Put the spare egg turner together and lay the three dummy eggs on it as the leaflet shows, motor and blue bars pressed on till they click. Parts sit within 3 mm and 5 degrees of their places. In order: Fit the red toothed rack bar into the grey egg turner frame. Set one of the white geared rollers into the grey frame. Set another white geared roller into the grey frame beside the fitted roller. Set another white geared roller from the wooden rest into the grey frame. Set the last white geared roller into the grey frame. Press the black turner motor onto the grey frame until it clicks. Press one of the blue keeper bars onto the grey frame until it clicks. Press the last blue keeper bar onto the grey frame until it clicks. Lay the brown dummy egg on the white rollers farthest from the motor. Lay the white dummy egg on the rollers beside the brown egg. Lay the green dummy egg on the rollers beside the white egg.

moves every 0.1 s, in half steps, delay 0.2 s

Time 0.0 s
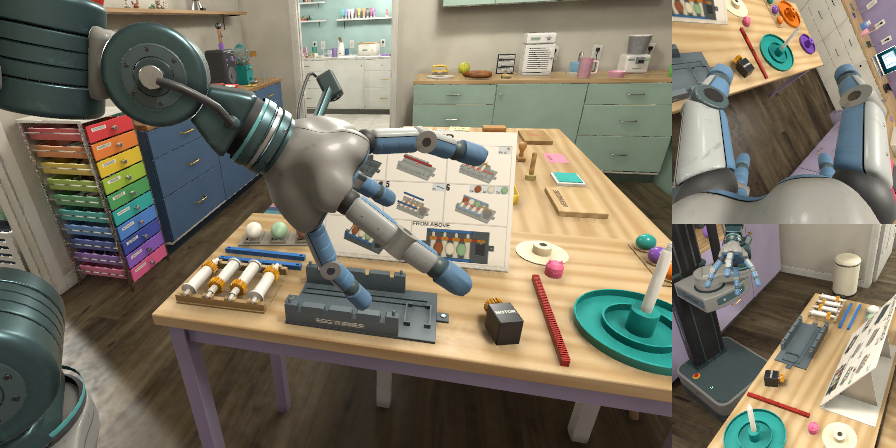C527 R515546340578561515520499402161t500407658i593500658m500593658r407500658e400495300

hold
R500494500
R500480500e500482500
R500466500e500464500
R500460500e501454502
R500468500e501462502
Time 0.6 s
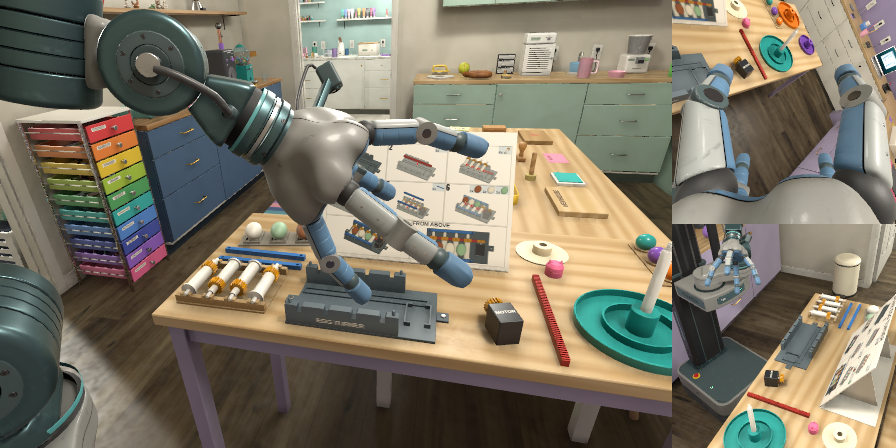C527 R515543340578561515520499402161t500407658i593500658m500593658r407500658e400494300

R500482500e500480500
hold
hold
hold
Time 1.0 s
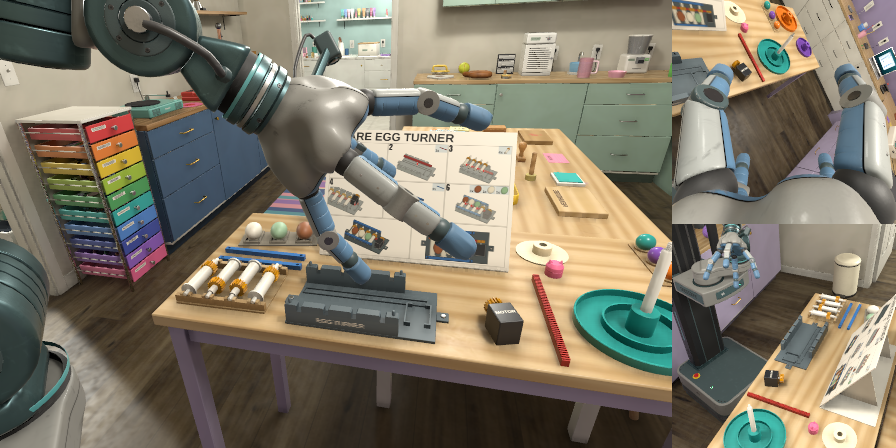C527 R515537340578561515520499402161t500407658i593500658m500593658r407500658e400487300

hold
hold
B502500502
B512500508
B526500519
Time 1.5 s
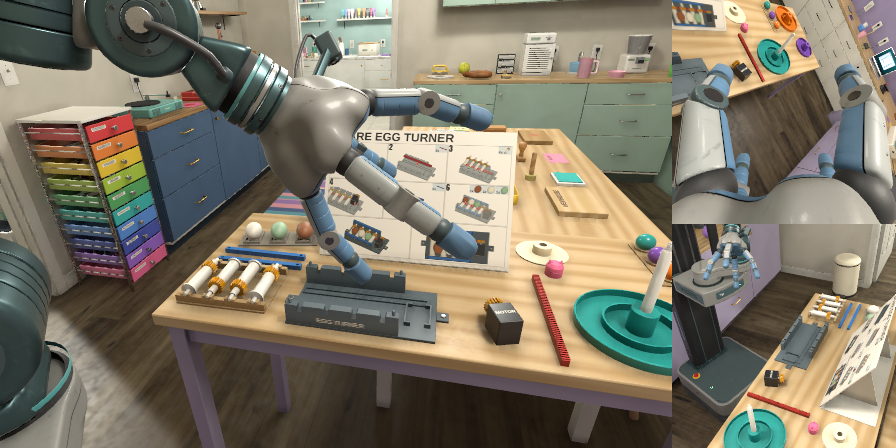C527 R515537340578561515520499402161t500407658i593500658m500593658r407500658e400487300

B539501529
R501502504 B549502537
B554502541
B555502540
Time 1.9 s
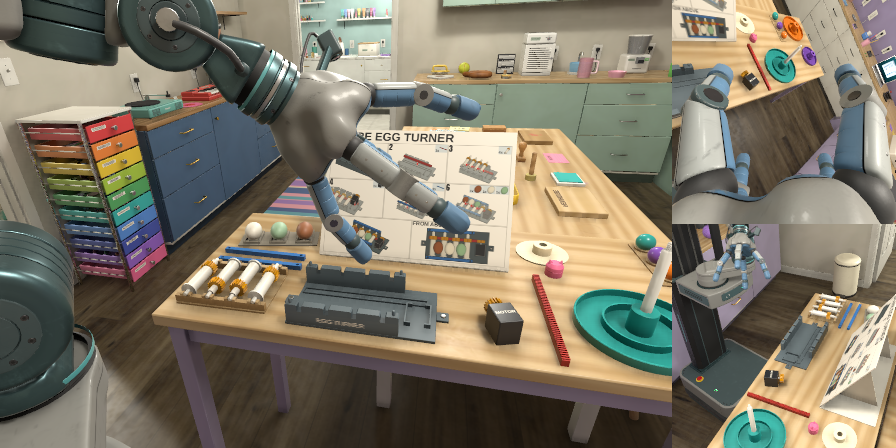C527 R516537353577561519525499403161t500407658i593500658m500593658r407500658e403487308

B552502537
B545501532
B533501523
B519500513
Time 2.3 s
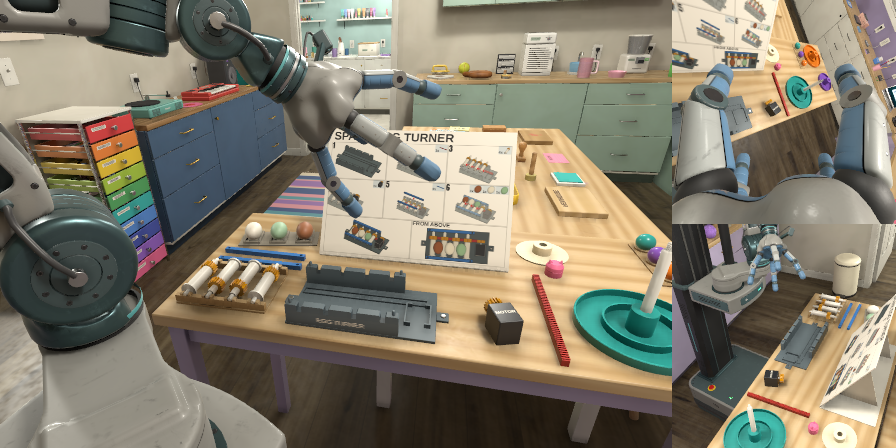C527 R514537385574561529537499407161t500407658i593500658m500593658r407500658e408487325

R499498494
hold
hold
hold
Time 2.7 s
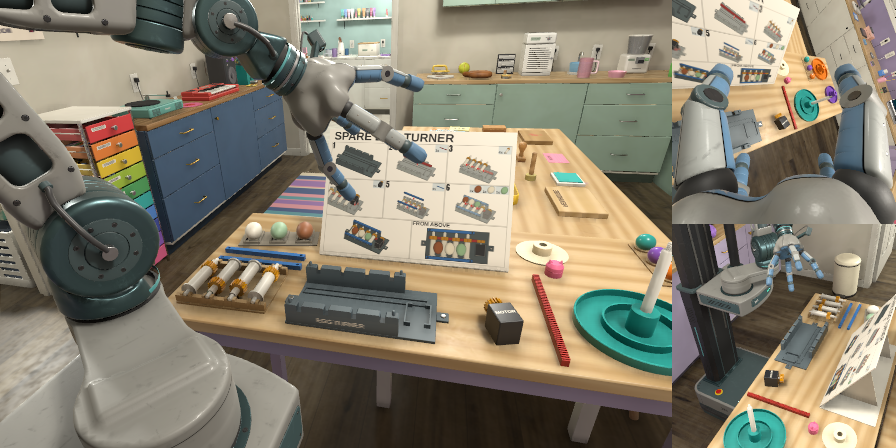C527 R512537397572561532541499409161t500407658i593500658m500593658r407500658e409487332

R513512499500502500500t500504500i496500500m500496500r504500500
R531526495502506504500t500512500i488500500m500488500r512500500
R556548493509512509500t500512500
R576566488515520513500t500511499i489500499m500489499r511500499
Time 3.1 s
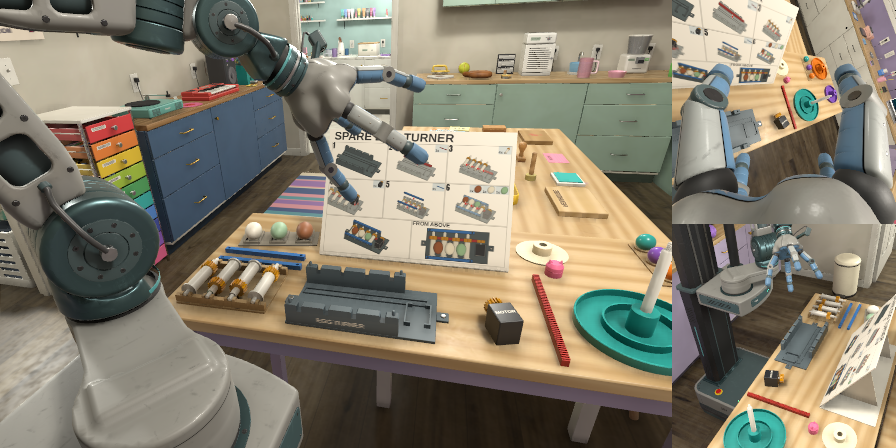C527 R513538397573561531540499409161t500408658i592500658m500592658r408500658e410487333

R586578486530532518500t500511499i489500499m500489499r510500499
R588580485546542519500t500512500i489500500m500489500r511500500
R581578486555552520500t500513500i488500500m500488500r512500500
R573574487556558523500t500513500i488500500m500488500r512500500
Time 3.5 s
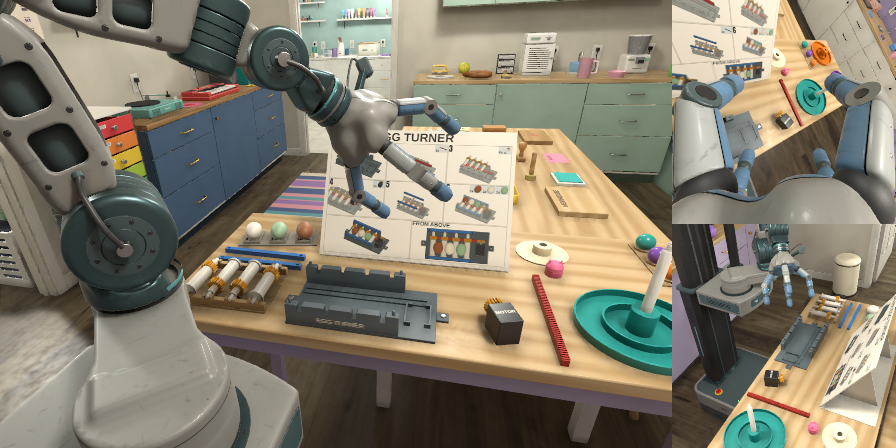C527 R530553394571564528521518404131t500426657i575500657m500575657r424500657e426483349

R569572489554558529500t500512500i488500500m500488500r512500500
R569572489549558533500t500512500i488500500m500488500r512500500
R574574489539558539500t500505500i488500500m500488500r512500500e613518538
R576578488530554544500t500505500i495500500m500495500r510500500
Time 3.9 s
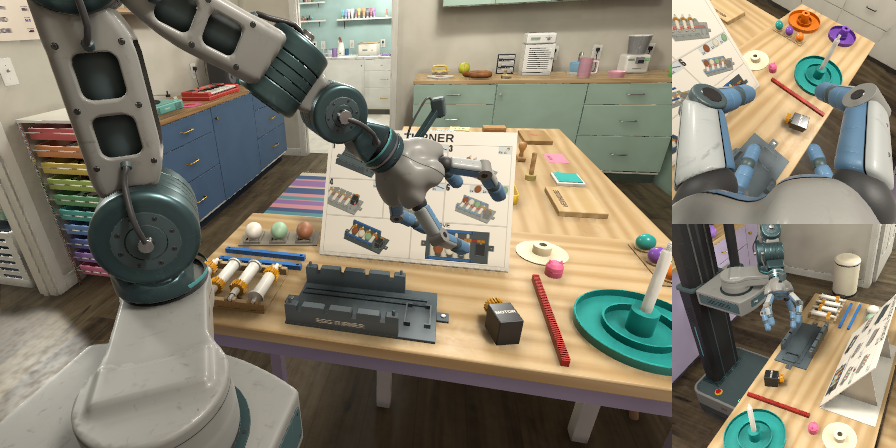C527 R544567392571567524482550415104t500440657i563500657m500563657r436500657e442482356

R574582489519542542500t500504500i495500500m500495500r505500500
R574578489509530535500i495500499m500494499r505500499
R557560490502516525500t500513498i478500496m500478496r520500496
R533536494500508515500t500505499i493500499m500493499r508500499
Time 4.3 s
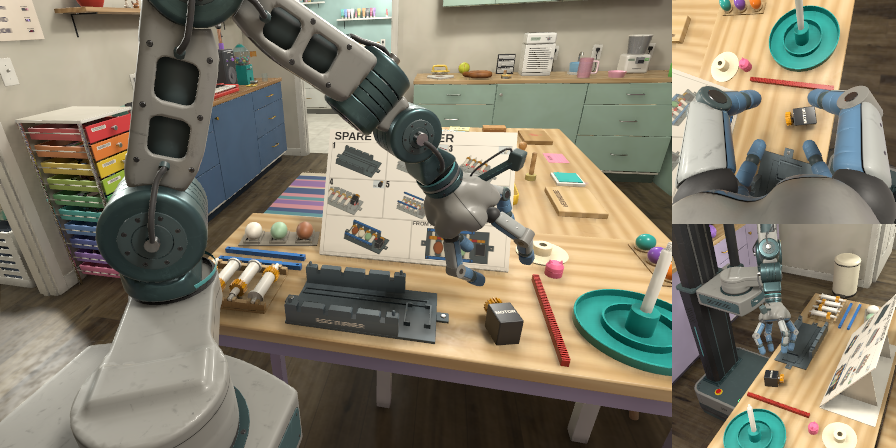C527 R559584389556581516438554443087t500448657i554500658m500554658r448500658e468487363

R514516498t500497501i503500501m500504501r496500501
R504506500t500493501
hold
hold
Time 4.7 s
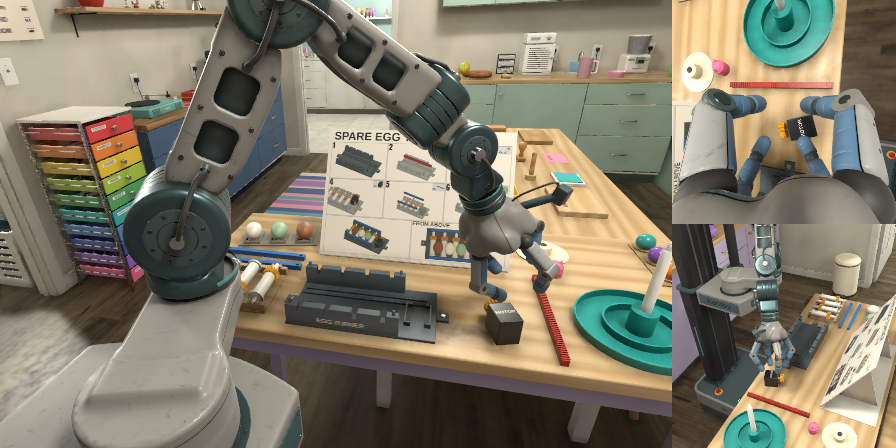C527 R568594387546588512426545450070t500455657i543500656m500543656r457500656e483492365

hold
Ri501500500
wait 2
R509502491498500505500t500512500i488500500m500488500r512500500
R519506479497500512500
R538512461493500525500t500512500i488500500m500488500r512500500
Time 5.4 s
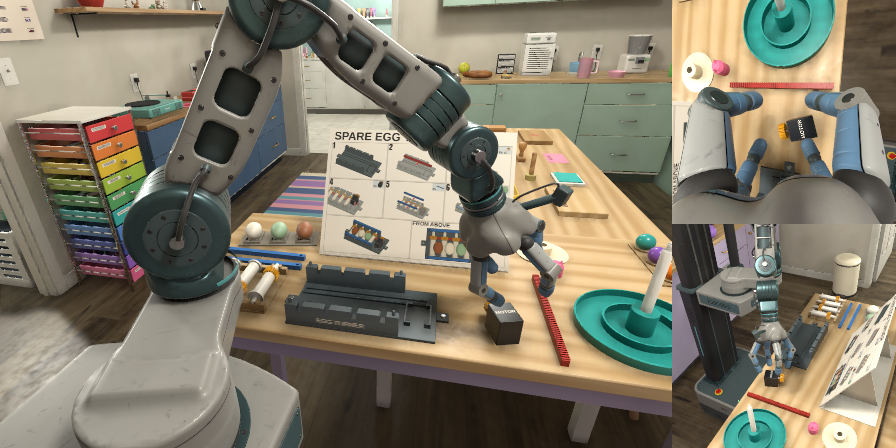C527 R568594387546588513427546450081t500450657i550500657m500550657r450500657e483492365

R549518448490500537500t500512500i488500500m500488500r512500500
R556526438489500544500t500503500i498500500m500497500r502500500
R557534440487500545500t500509497i485500495m500485495r515500495
R544548452489500540500t500505500i495500500m500495500r505500500
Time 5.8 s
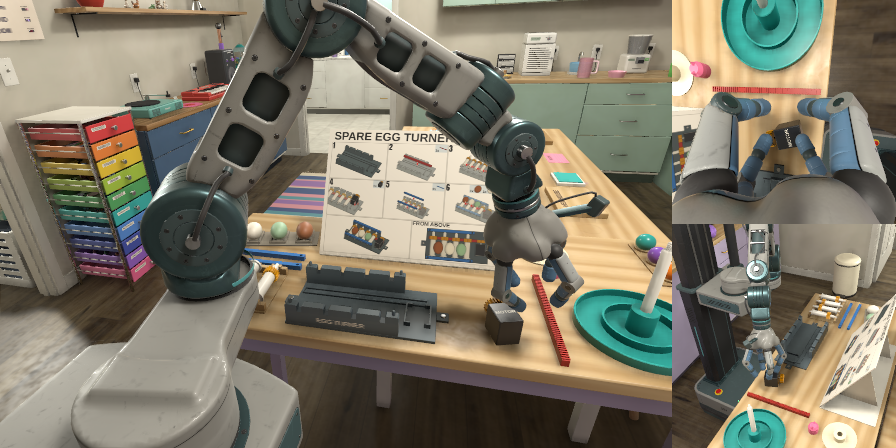C527 R574596380531595508420530448051t500465657i536500658m500536658r464500658e495495364

R528562470491500530500t500503501
R513562485496500515500t500499501i501500501m500501501r499500501
R503554497t500513494i479500491m500479491r521500491
R498540501t500501500i499500500m500499500r501500500
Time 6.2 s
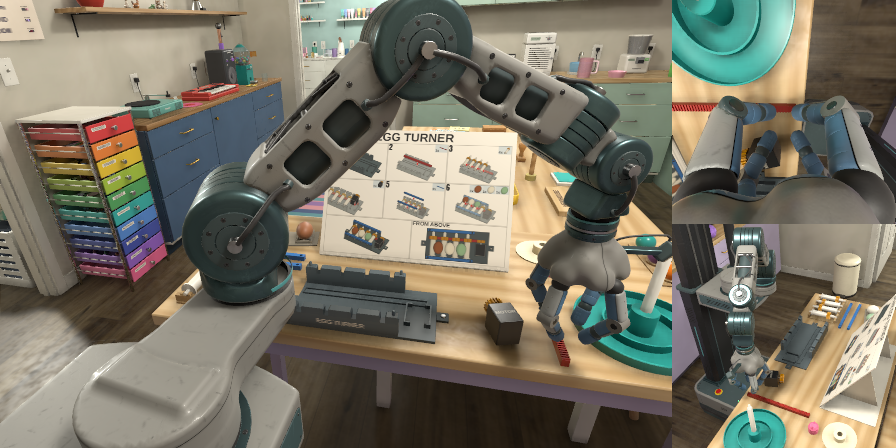C527 R583606369502600500415502447037t500472657i528500657m500528657r472500657e519506361

R498530501t500507498i490500496m500490496r510500496
R500520500t500494503i510500504m500510504r490500504
R500512500
Ri510500504m500510504r490500504
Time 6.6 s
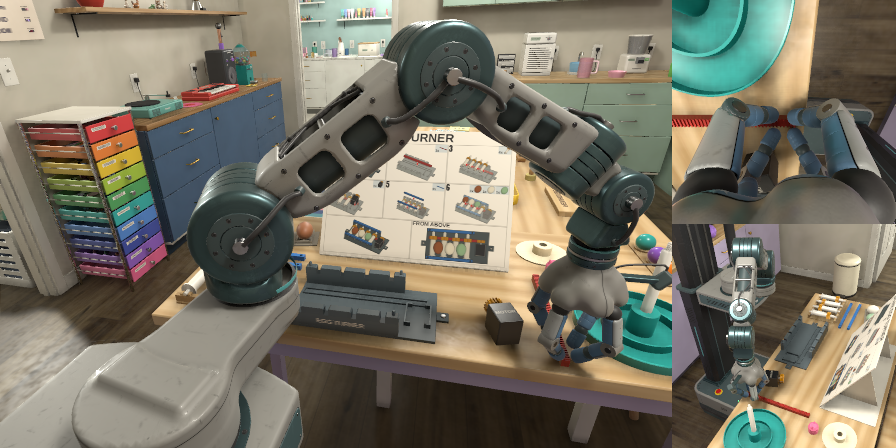C527 R583616369500600500415500447024t500477655i520500654m500520654r480500654e523511361

Ri505500502m500505502r496500502
Rt500498501i501500501m500502501
hold
hold
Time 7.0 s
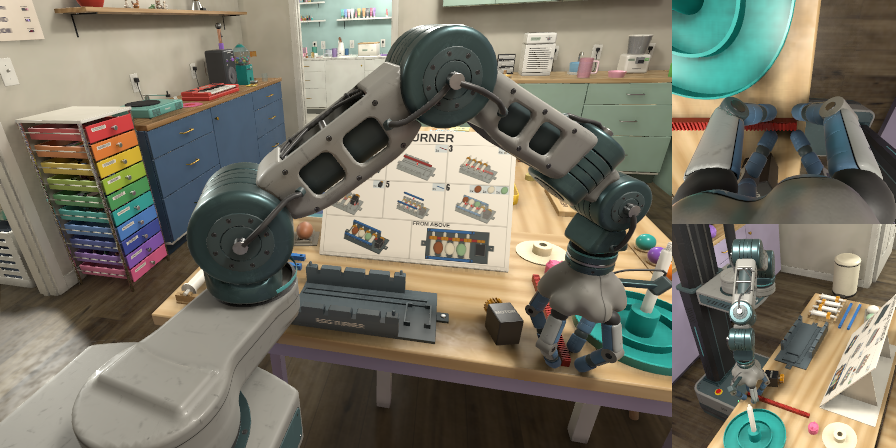C527 R583617369500600500415500447035t500473657i528500658m500527657r473500657e523511361

Rt500505500i494500500m500495500r505500500
hold
Rt500506500i494500500m500495500r505500500
Rt500506500i494500500m500495500r505500500
Rt500506500i494500500m500495500r505500500
Rt500506500i494500500m500495500r505500500
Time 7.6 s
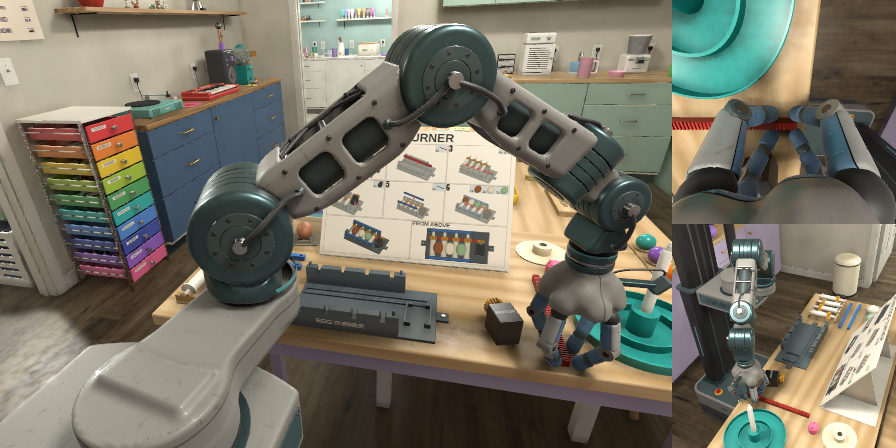C527 R583617369501600500415500447027t500477658i523500658m500523658r477500658e523511361

Rt500504498i495500498m500495498r505500498
Rt500509495i486500493m500486493r514500493
Rt500514491i478500487m500477487r522500487
Rt500516491i477500486m500476486r524500486
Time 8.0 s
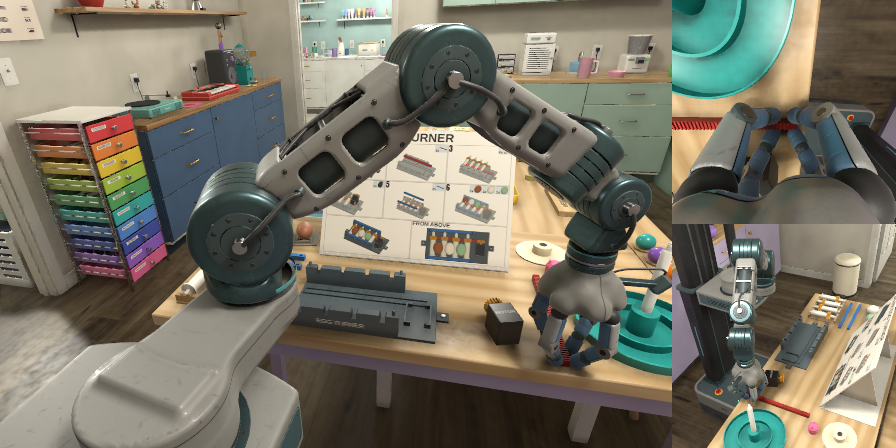C527 R583617369501600500415500447021t500481659i519500659m500521658r480500658e523511361

R500498500t500515492
R500492500
R500478500
R500458500
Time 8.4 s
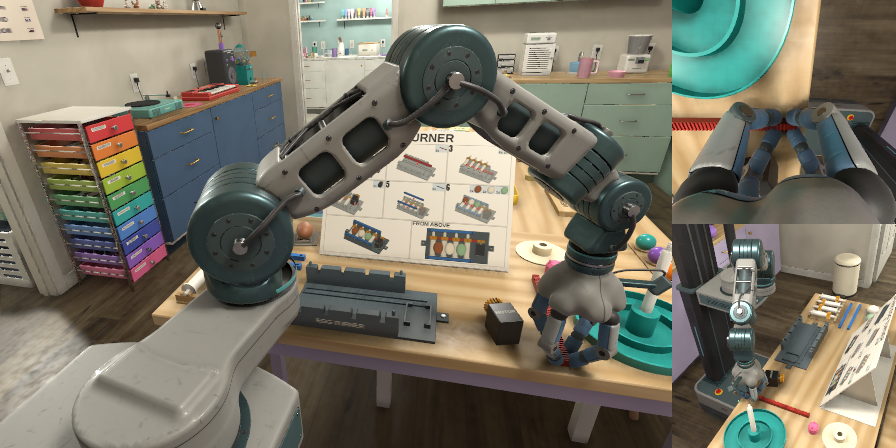C527 R583617369500600500415500447017t500483657i517500657m500519657r482500657e523511361

R496434502501498497500
R493410503502494495500
R480406513503484481500
R462420523503474462500
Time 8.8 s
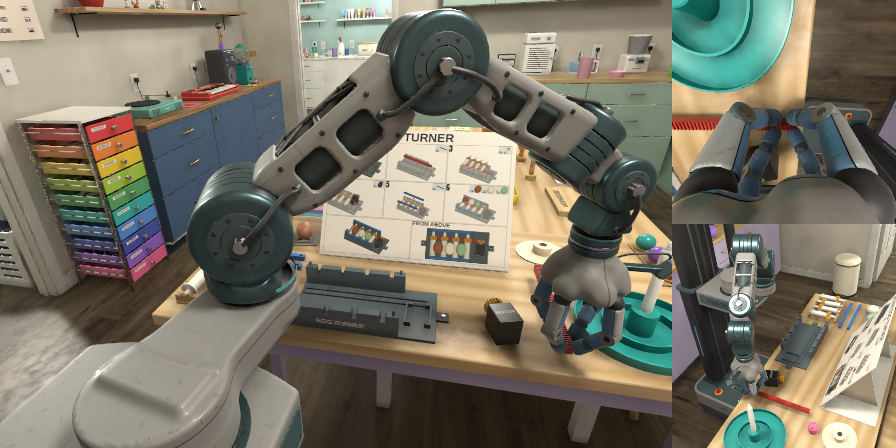C527 R582606369502600500416502446017t500483657i517500657m500519657r482500657e517504361

R443440538499458454500
R429454547494440461500
R428470549486426478500
R430482550478418499500
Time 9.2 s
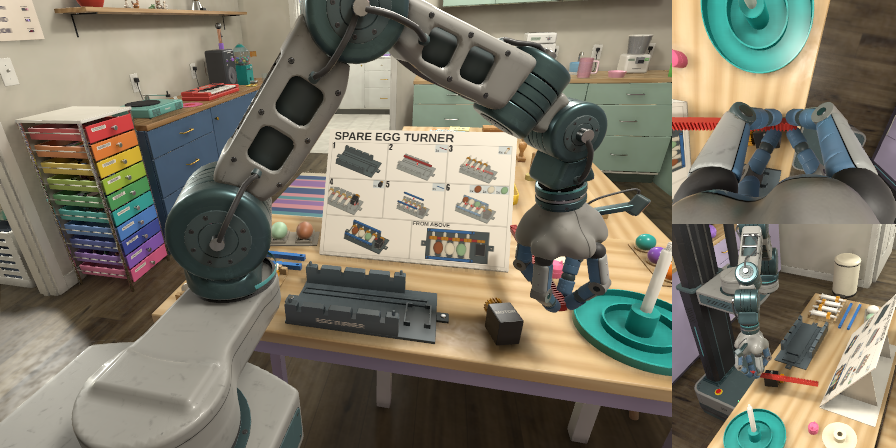C527 R576592374524597504430520431017t500483657i517500657m500519657r482500657e498494362

R435492551474414516500
R437500550476414524500
R433506551477414528500
R425514557481416530500e509516531
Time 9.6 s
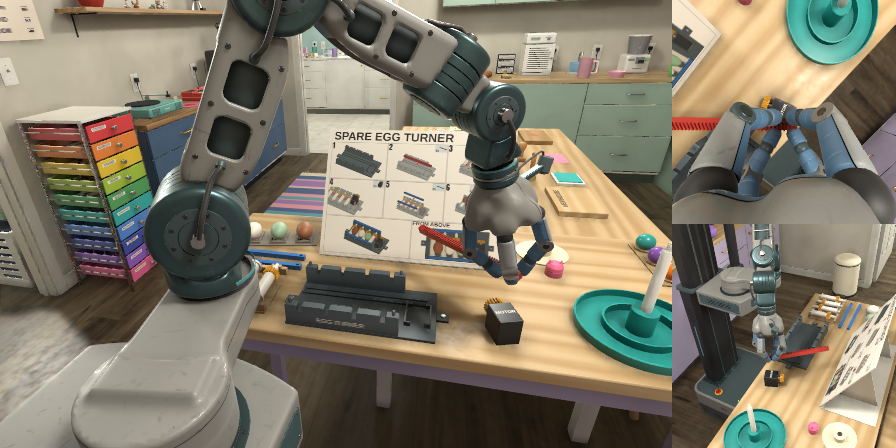C527 R561587385526596506482511402017t500483657i517500657m500519657r482500657e483489365

R421532563486430528500
R418554562491448519500
R437568545495468509500
R468572523499486503500
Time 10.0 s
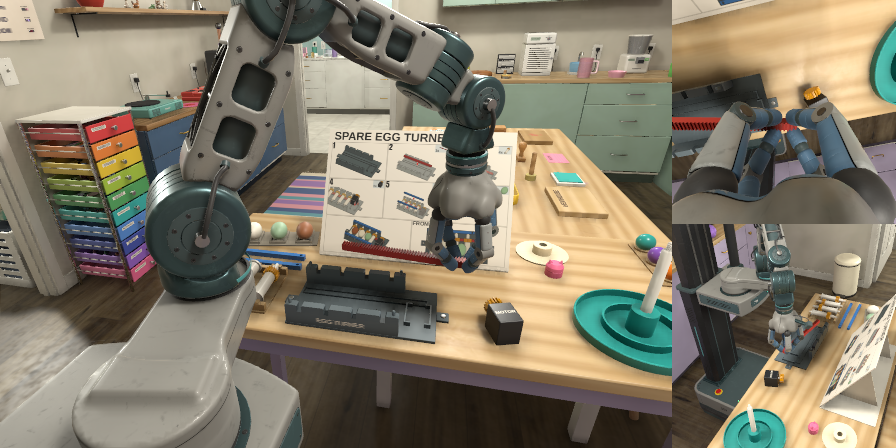C527 R545591397504600502539500408017t500483657i517500657m500519657r482500657e484491371

R493560505
R502540499
R500518500
hold
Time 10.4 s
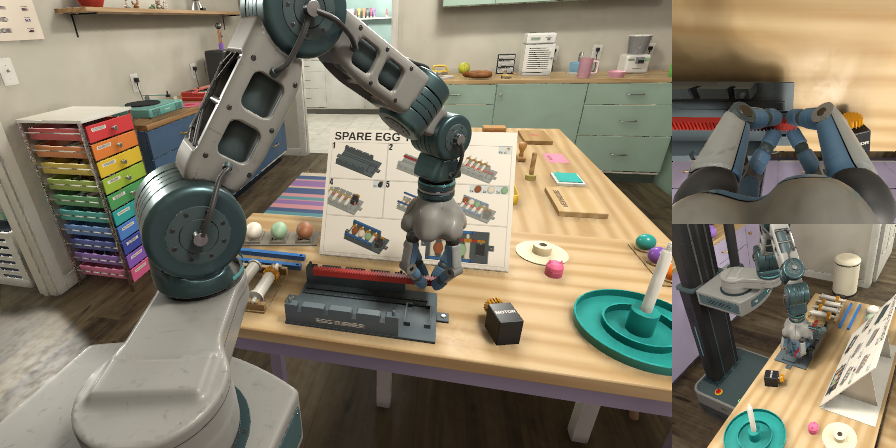C527 R536605403500600499552499415017t500483657i517500657m500519657r482500657e486495376

R500500500
Rt500513493m499477487
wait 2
Rm499477487
Rm499477487
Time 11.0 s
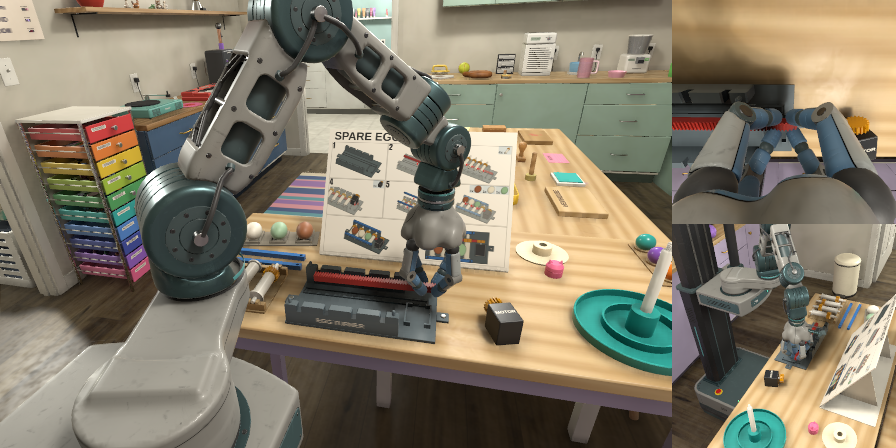C527 R536607403500600500552500415017t500483657i517500657m500519657r482500657e487496377

Rm499477487
Rm499477486
Rm499477486
Rm499477487r523500486
Rm499478487
R500506500499500498500m498478487
R497516503499500492500m498477487
R496522506499500492500m498477487
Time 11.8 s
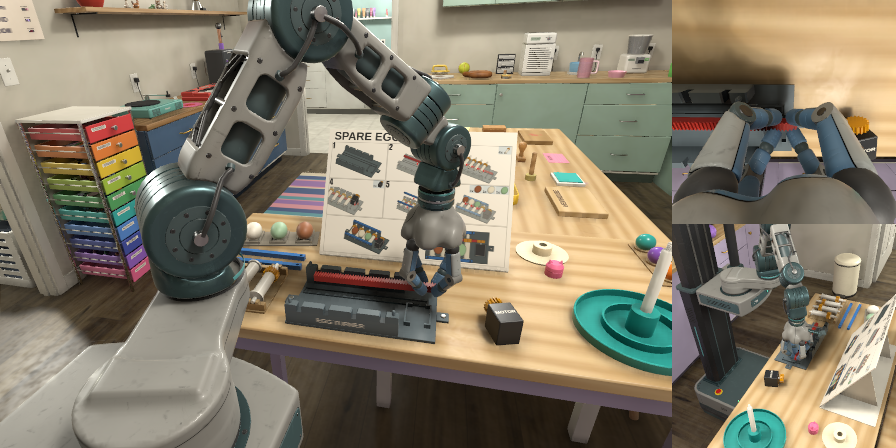C527 R536607403500600500552500415017t500483657i517500657m500518657r482500657e487496377

R499522503m498477487
R502518499501500502500m498477487
R503514501m498477487
R501508502m498477487
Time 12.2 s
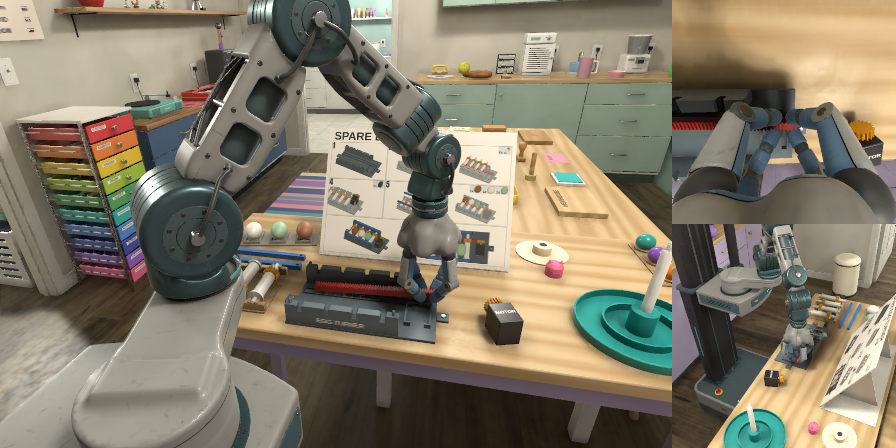C527 R536612404504600499552497415017t500483657i517500657m500518657r482500657e487497378

R499504498m498477487
R500504496m498478487
R499504498m498477487
Rm498477487
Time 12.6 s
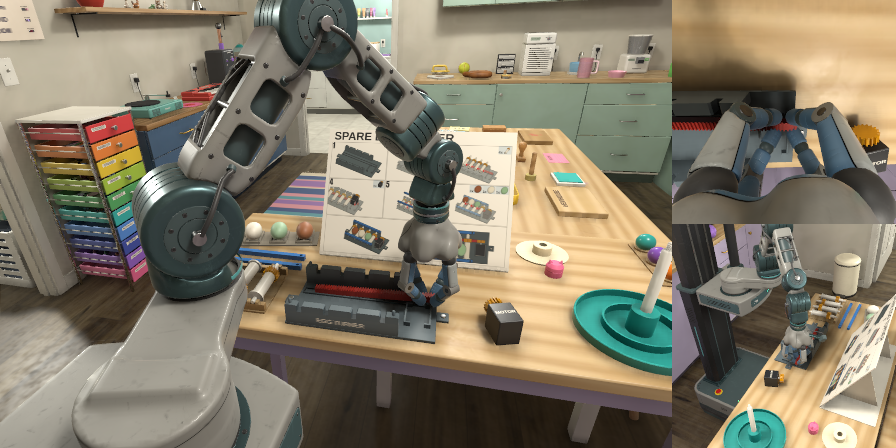C527 R536613404504600499552498415017t500483657i517500657m500518657r482500657e488498379

R500502500m498477487
R500502500m498477487
Rm498477487
Rm498477487
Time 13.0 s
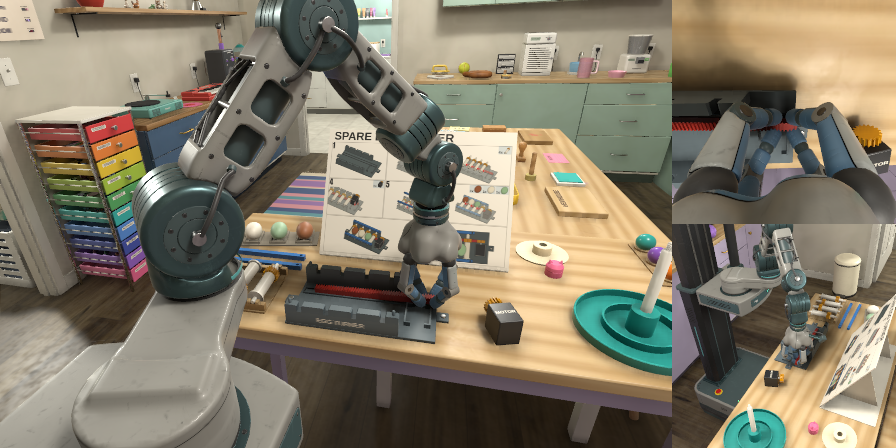C527 R536614404503600499552498415017t500483657i517500657m500518657r482500657e489499379

Rm498477486
Rm498477486
Rt500510495i483500491m498483491r518500490
Rt500503498i494500497m499494497r506500497
Rt500499500i501500500m500501500r499500500
Rt500497500i503500500m500503500r497500500
Rt500495500i505500500m500504500r496500500
Rt500494500i507500500m500505500r494500500
Rt500495500i506500500m500505500
Ri503500500m500502500r498500500
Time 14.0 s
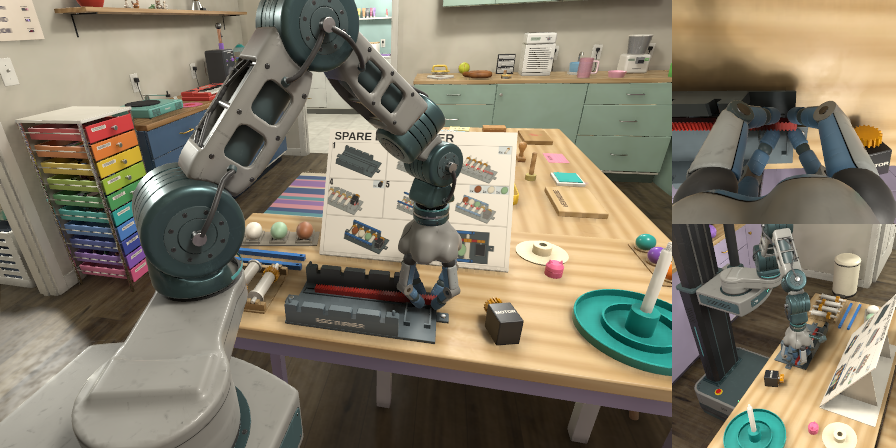C527 R536614404503600499552498415024t500479657i521500657m500522657r478500657e489499379

R500498500
R504488498502500504500
R512480497501500506500
R536482497501500506500
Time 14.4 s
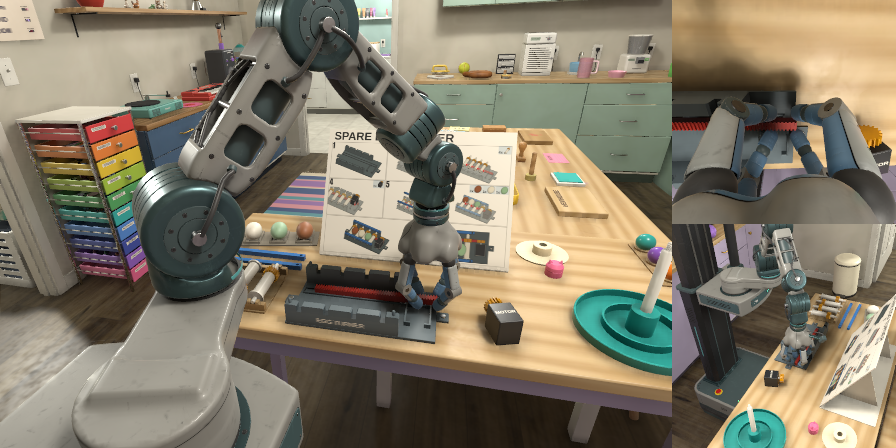C527 R536614404503600499552498415033t500474657i526500657m500526657r474500657e489499379

R555490502
R553498501
R536500502
R516500502
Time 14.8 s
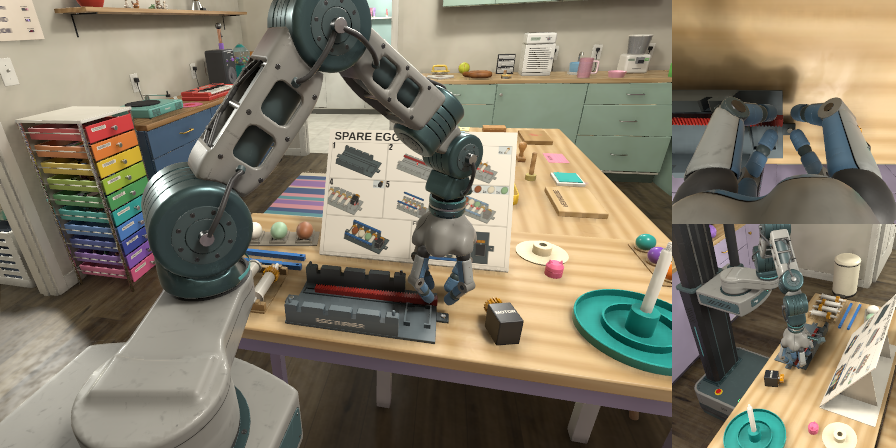C527 R543611403500600500552500415033t500474657i526500657m500526657r474500657e494499378

R506500499
hold
hold
hold
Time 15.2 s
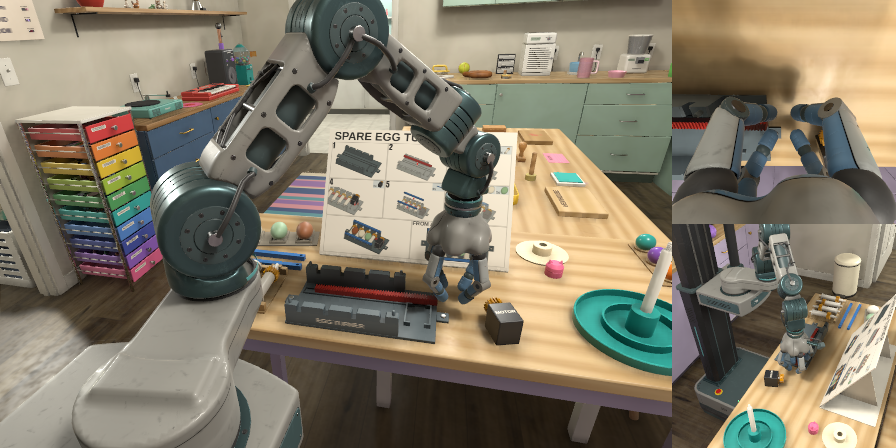C527 R548611404500600500552500415033t500474657i526500657m500526657r474500657e497501378

Rt500510500i490500500m500490500r510500500
Rt500502499i494500498m500495498r505500498
Rt500502500i496500500m500497500r503500500
Rt500503500i496500500m500496500r504500500
Rt500503501i497500501m500498501r503500501
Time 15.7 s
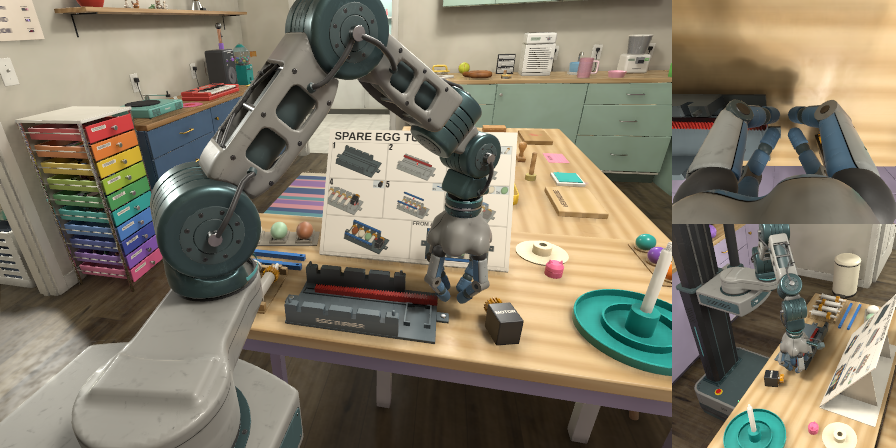C527 R548611403500600500552500415022t500480657i520500657m500520657r480500657e497501378

Rt500504501i496500501m500496501r504500501
Rt500501500i498500499m500498499r502500499
Rt500508496i488500494m500488494r512500494
Rt500501500i499500500m500499500r501500500
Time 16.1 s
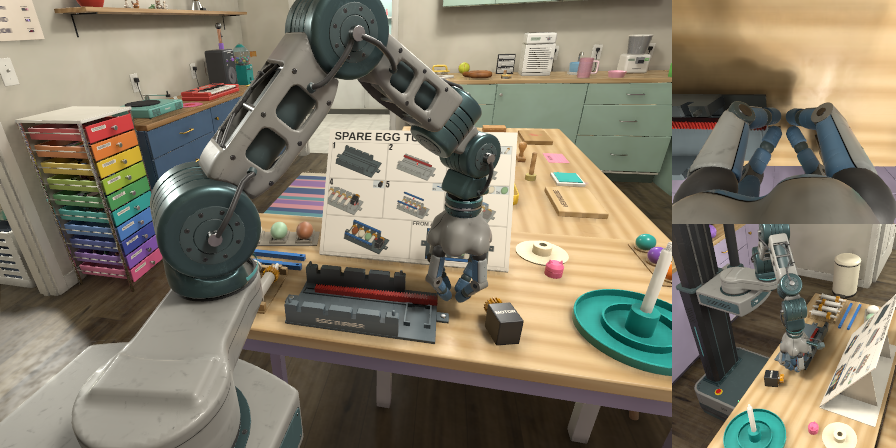C527 R548611403500600500552500415017t500482657i517500658m500518657r483500657e497501378

Rt500505498i493500497m500493497r507500497
Rt500508496i486500493m500487493r513500493
Rt500512493i481500488m500481489r519500489
Rt500507496i487500492m500487493r512500493
Rt500501500i497500498m500496498r503500499
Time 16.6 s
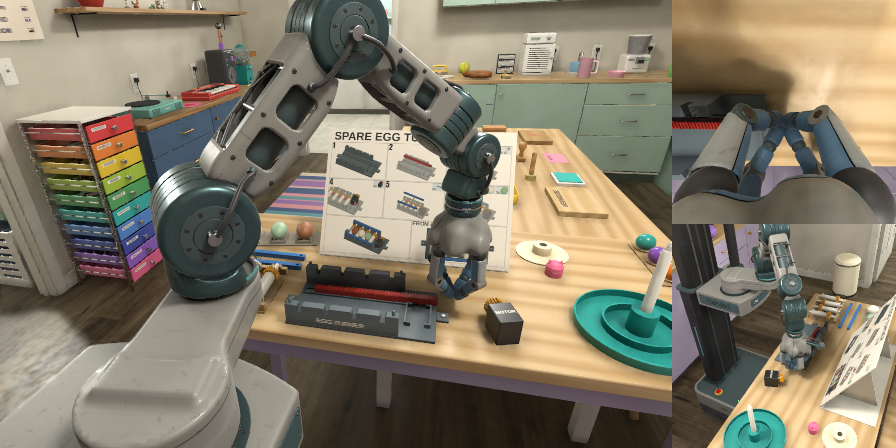C527 R548611403500600500552500415005t500488655i510500655m500511655r490500655e497501378

R500504500t500497502i502500501m500502501r497500501
R500512500i502500501
R500516500t500497502i506500502m500504502r495500502
R500518500r496500502
R496514502t500499501
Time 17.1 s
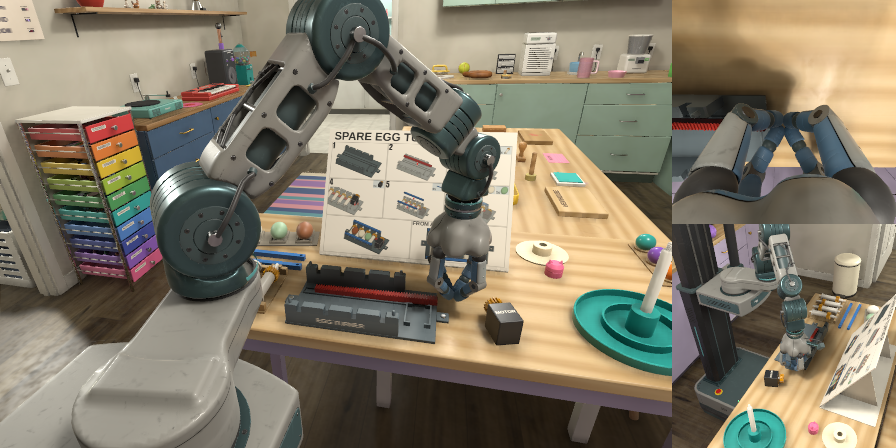C527 R548612403500600500552500415008t500486656i511500656m500513656r488500655e498501378

R488508503i501500501m500500501r499500501
R482502504
R480500504
R481500506
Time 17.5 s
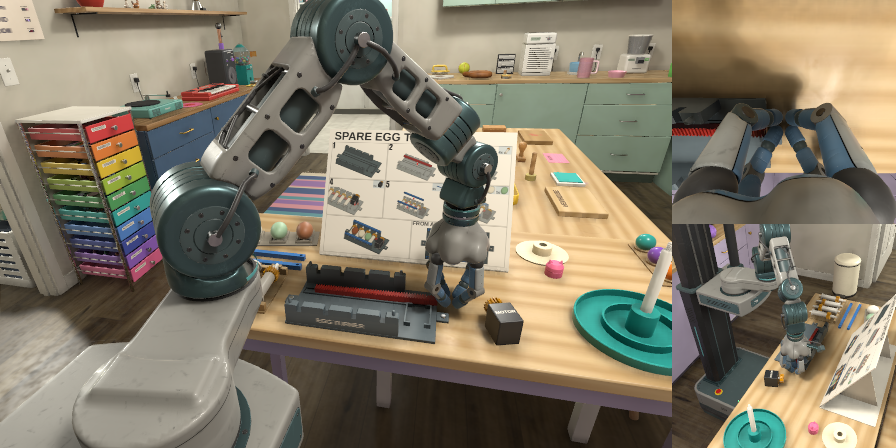C527 R547615404500600500552500415013t500484658i516500657m500516657r485500657e498502379

R481500506
R486500504
R492500501
hold
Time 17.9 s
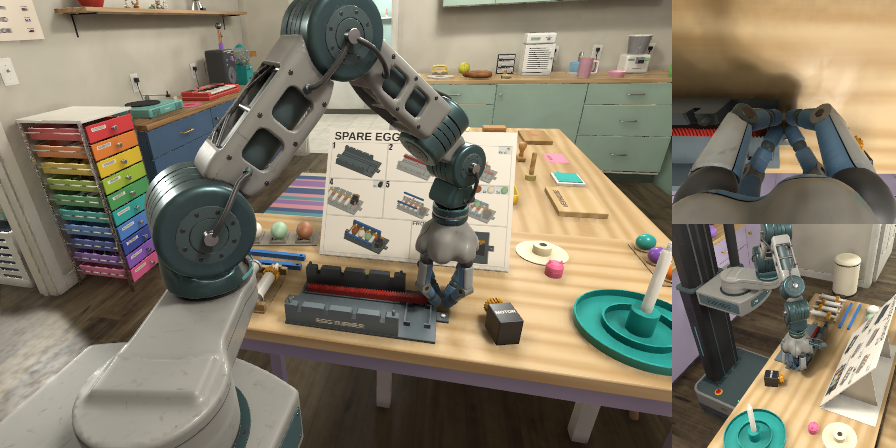C527 R543615405500600500552500415012t500484658i516500658m500515658r485500657e495501379

R502498499
R504498498
hold
hold
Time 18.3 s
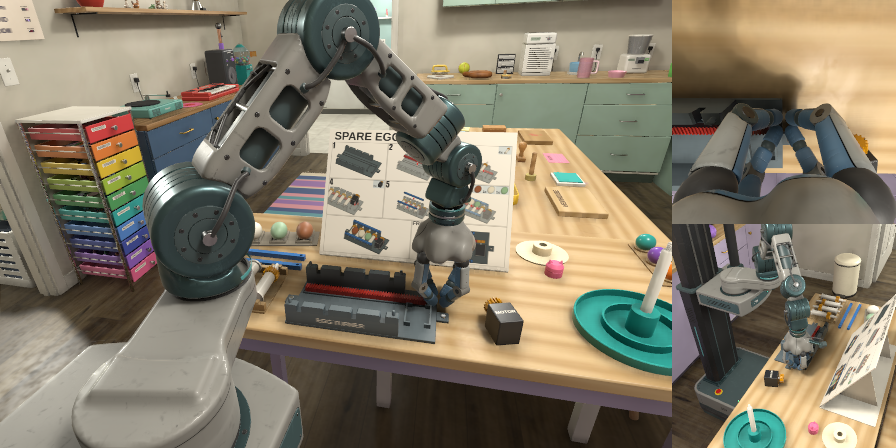C527 R542615405500600500552500415012t500484658i516500658m500515658r485500657e495501379

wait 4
R500494500t500489500i511500500m500512500r488500500
R500484500t500482500i518500500m500518500r482500500
R500464500
R494446501r490500500
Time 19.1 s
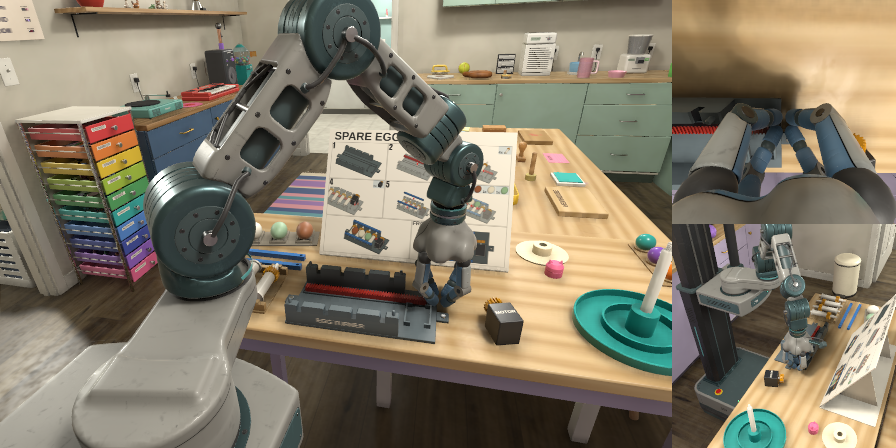C527 R542614405500600500552500415017t500482658i518500658m500517658r482500658e495501379

R467432504504500494500
R438430508507500486500
R417442510514500476500
R413458510520500467500
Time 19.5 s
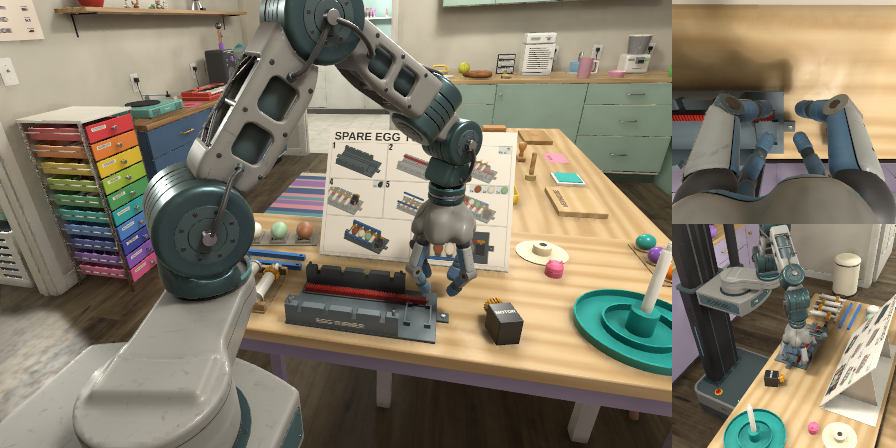C527 R540604405502600501552500415047t500466658i533500658m500533658r467500657e488495376

R410470509526500465500
R404474510528500464500
R402480511529498467500
R398484512532498468500e384492444
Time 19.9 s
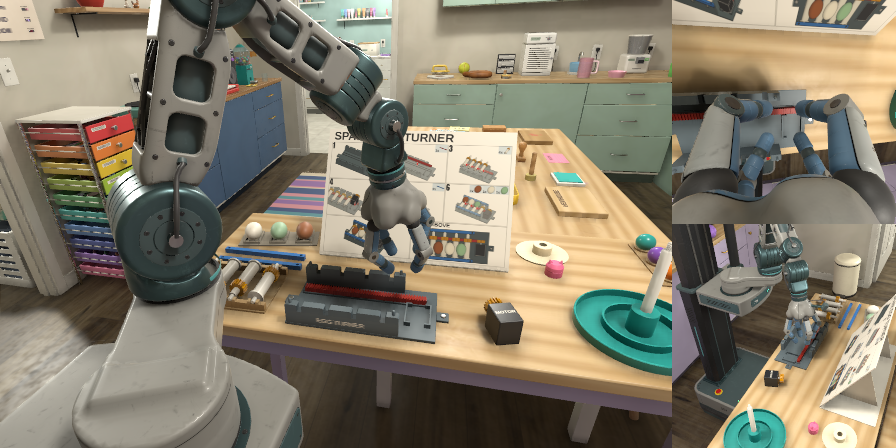C527 R522594408523596516552501415048t500466658i534500658m500533658r466500657e460486367

R392488513533496477500e397498445
R381490513531494486500e413500442
R378492517523494498500e428502440
R377496519514494511500e443506440
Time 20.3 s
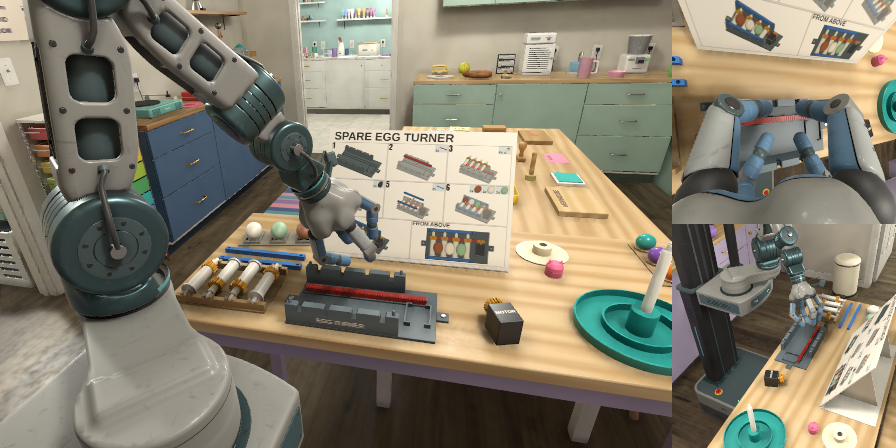C527 R500590411543582537555509417048t500466658i534500658m500533658r466500657e435483355

R372500517502492523500e459506446
R373506519493492529500e469506465
R373512523491492530500e478506479
R370514522494492527500e481502491
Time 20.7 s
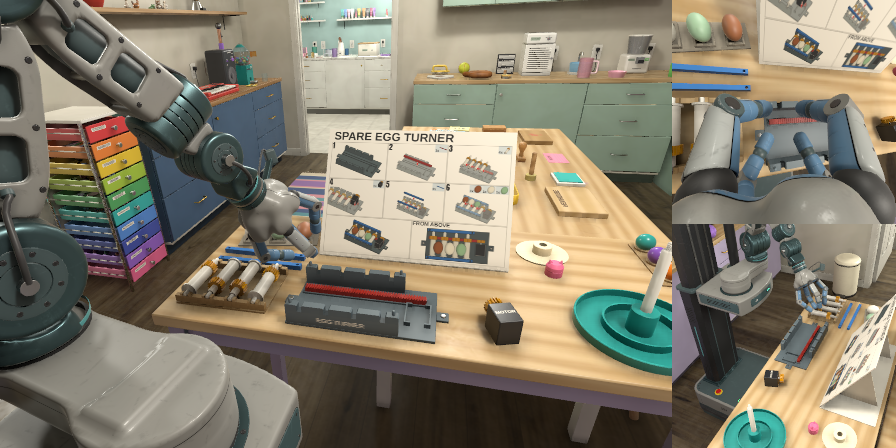C527 R474589415536580548557522421048t500466658i534500658m500533658r466500657e423484343

R372518517501494522500e479502498
R375524518504494518500e479504503
R379526518502494519500
R389522516501494517500
